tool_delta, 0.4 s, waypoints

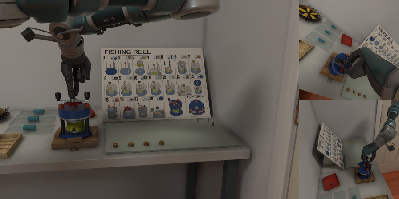R -227 197 821, -1 100 0, -11 0 99, 13, tips 15 32 124, 24 61 126, 6 61 125, -10 42 56, -22 42 51. Base. Camera 361, 0 26 97, 100 -1 0

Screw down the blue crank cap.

R497487439500500500527t500487500i500514499m500514500r500497505l501497506 B500500500
